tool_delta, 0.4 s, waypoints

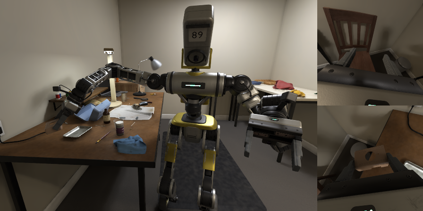R -464 270 643, -55 76 -34, -54 -1 84, 90. L 257 211 303, -51 39 -77, -83 0 56, 80. Base. Camera 424, 0 28 96, 100 0 0

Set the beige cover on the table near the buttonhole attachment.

R490482490505511498493 L500500500
